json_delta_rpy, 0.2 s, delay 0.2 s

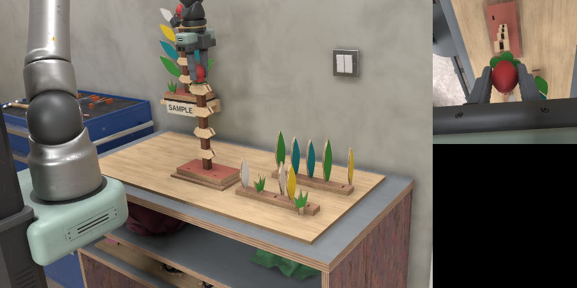R 516 26 326, 0 0 -100, 100 -6 0, 33. Base. Camera -467 -902 593, 70 63 -33, 65 -76 -8

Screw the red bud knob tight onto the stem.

{"arm": {"position": {"x": -0.1, "y": 0.0, "z": 0.0}, "rotation": {"roll": 0.1, "pitch": -0.3, "yaw": -22.8}, "grip": 0.27}}
